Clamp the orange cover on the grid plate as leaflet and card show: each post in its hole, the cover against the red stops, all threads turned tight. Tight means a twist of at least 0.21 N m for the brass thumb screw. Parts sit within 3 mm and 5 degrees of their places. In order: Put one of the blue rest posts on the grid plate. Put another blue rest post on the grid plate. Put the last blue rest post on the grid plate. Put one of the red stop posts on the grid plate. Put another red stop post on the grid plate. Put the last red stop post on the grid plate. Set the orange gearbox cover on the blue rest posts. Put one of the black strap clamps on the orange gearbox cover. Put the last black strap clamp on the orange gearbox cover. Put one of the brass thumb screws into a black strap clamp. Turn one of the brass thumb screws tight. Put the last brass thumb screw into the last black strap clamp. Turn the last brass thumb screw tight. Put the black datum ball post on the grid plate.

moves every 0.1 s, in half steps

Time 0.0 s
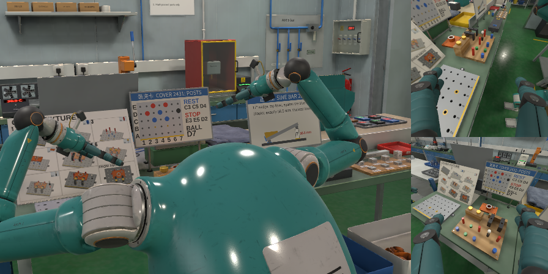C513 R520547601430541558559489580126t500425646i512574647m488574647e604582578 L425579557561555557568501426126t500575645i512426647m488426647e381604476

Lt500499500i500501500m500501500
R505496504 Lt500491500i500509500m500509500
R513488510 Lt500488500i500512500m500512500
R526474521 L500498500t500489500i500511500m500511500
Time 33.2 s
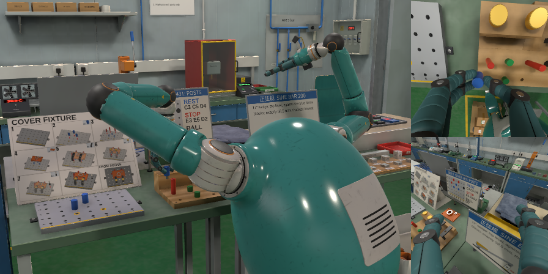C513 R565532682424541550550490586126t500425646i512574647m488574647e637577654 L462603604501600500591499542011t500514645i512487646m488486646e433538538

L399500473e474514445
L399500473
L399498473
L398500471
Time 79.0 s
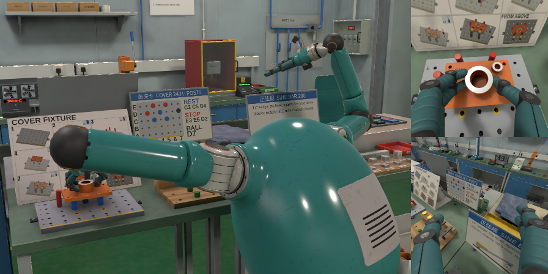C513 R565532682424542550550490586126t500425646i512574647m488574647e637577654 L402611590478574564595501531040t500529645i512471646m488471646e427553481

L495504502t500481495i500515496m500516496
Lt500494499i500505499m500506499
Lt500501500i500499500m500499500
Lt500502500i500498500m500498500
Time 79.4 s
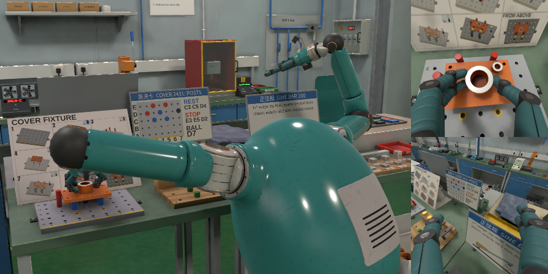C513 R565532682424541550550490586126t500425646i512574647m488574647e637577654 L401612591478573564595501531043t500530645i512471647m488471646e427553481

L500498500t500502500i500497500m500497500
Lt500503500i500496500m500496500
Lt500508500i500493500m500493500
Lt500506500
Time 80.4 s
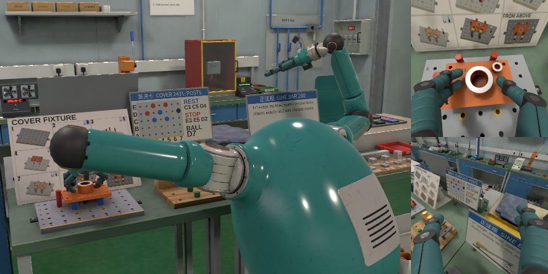C513 R565532682424542550550490586126t500425646i512574647m488574647e637577654 L401612591478574564595501531060t500539645i512462647m488462646e427553481

L502466501
L512456507
L528458515t500496500i500504500m500504500
L557472531498498499500t500495500i500505500m500505500e496484522
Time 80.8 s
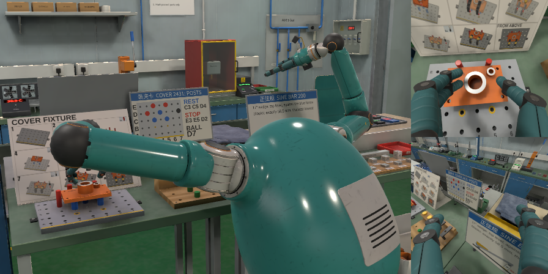C513 R565532682424541550550490586126t500425646i512574647m488574647e637577654 L404603592478573564595501531059t500539645i512463647m488463646e428552481

L581490545498496499500i500505500m500505500e490482541
L594498552t500495500i500505500m500505500e487484555
L596502550498498499500t500495500i500505500m500505500e486488563
L598500551499496497500t500497500i500502500m500502500e489484577
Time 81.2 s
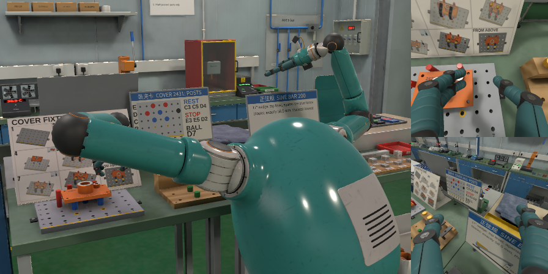C513 R565532682424541550550490586126t500425646i512574647m488574647e637577654 L423602602477574563595501533046t500532645i512469647m488469647e425548493

L597500553t500489498i500509498m500509498e493482585
L597500553500496500500t500496499i500503499m500503499e496484593
L598502551498496499500t500490498i500508499m500508499e504480600
L598500551t500505501i500497501m500497501
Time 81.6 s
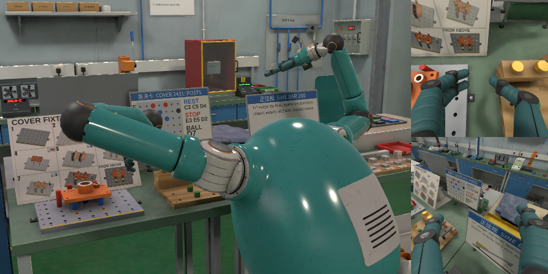C513 R565532682424542550550490586126t500425646i512574647m488574647e637577654 L445602614476575562593501536033t500525644i512475646m488475645e425544513

L597498553500498500500
L597500553498496499500
L597500553499496497500e541482610
L597500553e551482606
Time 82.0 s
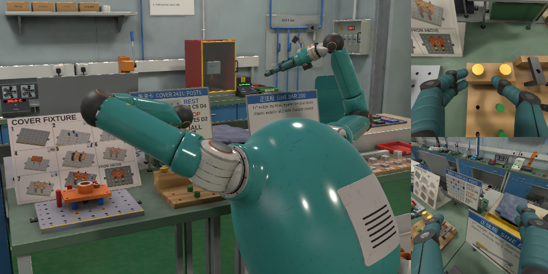C513 R565532682424542550550489586126t500425646i512574647m488574647e637577654 L466602625475576560593500538041t500530645i512472646m488472646e431541537

L598500551500496500500e557486602
L598500551e565492598
L596502550498498499500e571498592
L587512547498498499500e568504580
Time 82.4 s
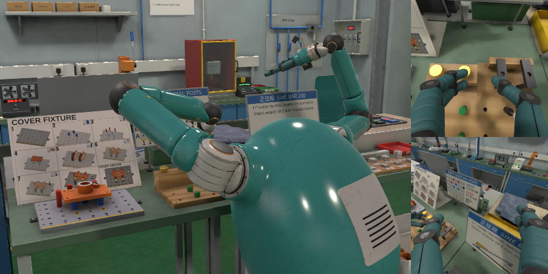C513 R565532682424542550550489586126t500425646i512574647m488574647e637577654 L488602637474576559592500540042t500530645i512472646m488471646e446539558

L573524539501498498500e560512566
L544530524
L518532509500500500500
L504522501
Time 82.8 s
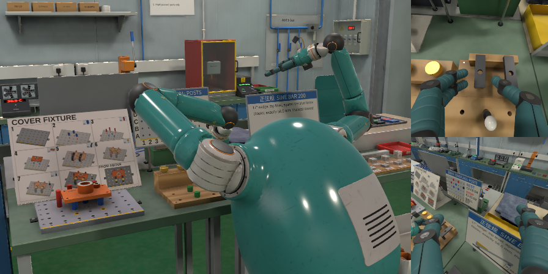C513 R565532682424542550550490586126t500425646i512574647m488574647e637577654 L499608642473576559591500541042t500530645i512472646m488471646e454542569

L500510500
L500504500
hold
L500500500
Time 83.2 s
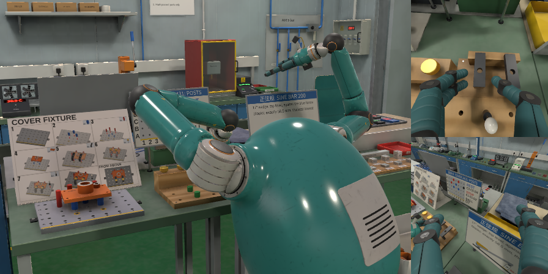C513 R565532682424541550550490586126t500425646i512574647m488574647e637577654 L499610642473576559591500541042t500530645i512472646m488471646e455543569

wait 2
L497510501500498500500t500499500i500501500m500501500
L497524501t500492499i500506499m500506499
L497530501t500498500i500502500m500501500
L500526500t500491498i500508499m500508499
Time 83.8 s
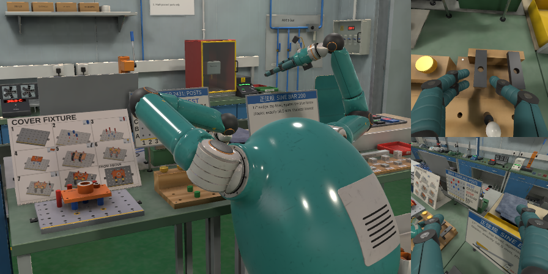C513 R565532682424541550550490586126t500425646i512574647m488574647e637577654 L498614643473576558591500542034t500526645i512475646m488474646e454545570

L500516500t500501501i500499501m500500501
hold
hold
L500500500t500497500i500505500m500504500
